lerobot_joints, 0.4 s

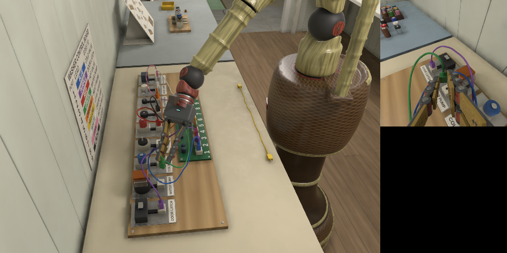R joints -34 5 83 49 94 33 57, 550 536 126, 20 78 -59, 97 -24 0, 16. Torso joints 285. Base. Camera 358 1230 807, 12 -78 -62, -99 -15 -1
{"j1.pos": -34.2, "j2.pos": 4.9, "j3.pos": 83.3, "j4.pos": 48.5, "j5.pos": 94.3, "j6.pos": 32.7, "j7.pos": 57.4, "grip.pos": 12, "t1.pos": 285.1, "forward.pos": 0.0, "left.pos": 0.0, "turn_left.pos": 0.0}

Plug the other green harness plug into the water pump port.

{"j1.pos": -34.7, "j2.pos": 9.4, "j3.pos": 85.1, "j4.pos": 43.6, "j5.pos": 98.5, "j6.pos": 31.9, "j7.pos": 53.6, "grip.pos": 0, "t1.pos": 285.4, "forward.pos": 0.0, "left.pos": -0.2, "turn_left.pos": 0.0}
